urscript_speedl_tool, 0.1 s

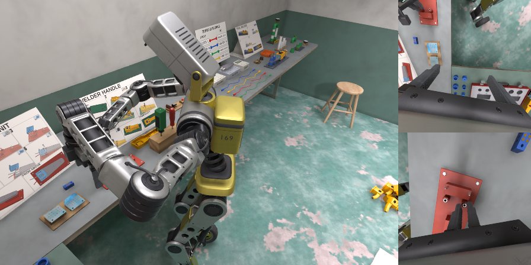R -363 841 841, 0 100 0, -99 0 13, 13. L -294 568 546, 0 100 0, 70 0 -71, 110. Base. Camera 883, 3 59 80, 100 -6 0

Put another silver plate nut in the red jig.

speedl(in_tool([-0.087, -0.013, -0.140, 0.03, 0.05, 0.17]), a=5) # right
rq_move(225) # right
speedl(in_tool([-0.060, -0.112, 0.124, 0.01, -0.01, -0.16]), a=5) # left
rq_move(71) # left
set_base([0.000, 0.000, 0.00])
